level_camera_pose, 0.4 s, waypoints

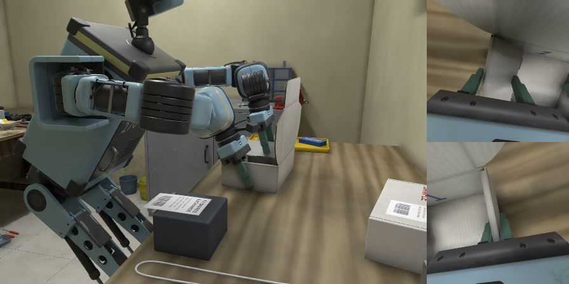R 100 330 888, 45 87 -19, -39 -1 -92, 10. L 179 281 1083, 25 97 -4, -39 6 -92, 62. Base. Camera 353, 0 24 97, 100 0 0
R525582472545587481461499408010 L545570521525597496461506408062 B500500500

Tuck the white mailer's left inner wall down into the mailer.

R526585472546586479461499408009 L547580524551586493462515409037
